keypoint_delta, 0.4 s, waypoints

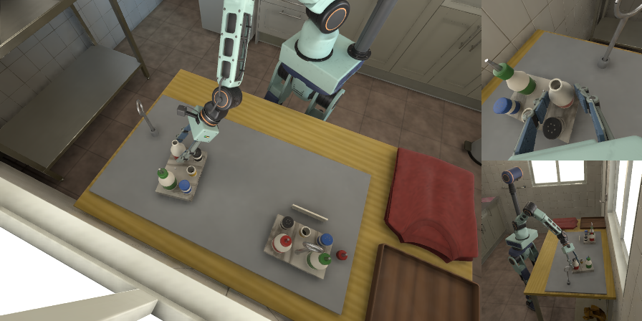R -200 719 385, -62 76 -19, -30 0 95, 61. Base. Camera 803, 2 90 43, 100 -2 0

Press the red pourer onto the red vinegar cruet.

R502493501 B500500500
